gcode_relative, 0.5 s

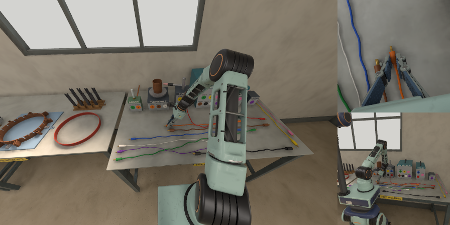R 529 87 805, -1 42 -91, 100 1 -1, 14. Base. Head -4 46. Camera 0 129 1482, 69 -5 -72, -7 -100 0

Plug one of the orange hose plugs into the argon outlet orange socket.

G91 G1 X17.4 Y43.4 Z51.4 A0.0 B0.2 C-16.8 S0.0
